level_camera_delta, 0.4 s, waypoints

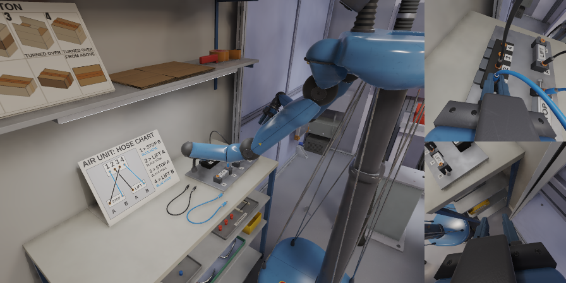R 353 692 1639, -56 77 -30, -48 0 88, 32. L -31 737 1239, 37 63 69, 88 -1 -47, 11. Base. Camera 810, 0 45 89, 100 0 0

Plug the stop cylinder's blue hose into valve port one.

R499501500500500500500 L501508501502500499489 B500500500
